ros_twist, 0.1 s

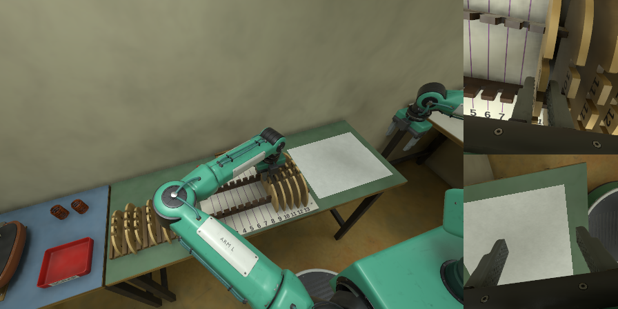R 493 -412 980, 0 0 -100, -100 1 0, 82. L 550 134 914, -1 0 -100, -1 -100 0, 16. Base. Camera 106 392 1646, 63 -17 -76, -31 -95 -5

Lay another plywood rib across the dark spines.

right_twist: {linear: {x: 0.000, y: 0.000, z: 0.000}, angular: {x: 0.00, y: 0.00, z: 0.00}}
right_gripper: {position: 0.082}
left_twist: {linear: {x: 0.002, y: -0.002, z: 0.095}, angular: {x: 0.00, y: 0.00, z: 0.00}}
left_gripper: {position: 0.016}
cmd_vel: {linear: {x: 0.000, y: 0.000}, angular: {z: 0.00}}
